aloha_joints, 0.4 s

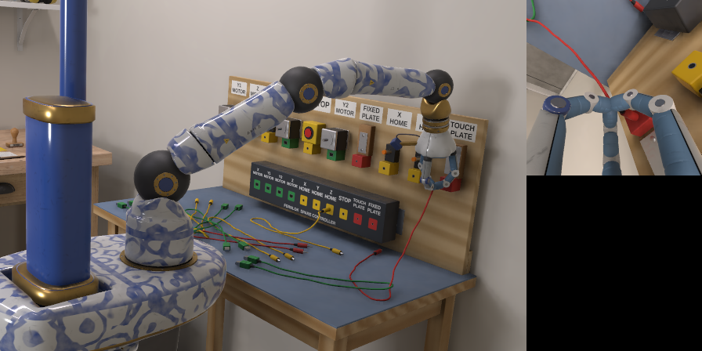R joints 25 50 4 43 5 74 -33, 681 -234 223, 26 4 -96, 95 15 26, 0, tips 0 -10 134, 7 -2 135, -6 -3 135. Torso joints 577. Base. Camera -679 -1104 582, 66 72 -23, 75 -66 7
[0.440, 0.870, 0.068, 0.752, 0.093, 1.293, -0.578, 0.00, 0.000, -0.010, 0.134, 0.007, -0.002, 0.135, -0.006, -0.003, 0.135, 0.577, 0.000, 0.000, 0.000]

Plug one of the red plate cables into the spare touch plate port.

[0.418, 0.998, 0.063, 0.512, 0.085, 1.410, -0.554, 0.25, 0.000, 0.014, 0.110, -0.027, -0.016, 0.092, 0.027, -0.016, 0.092, 0.577, -0.001, 0.000, -0.001]
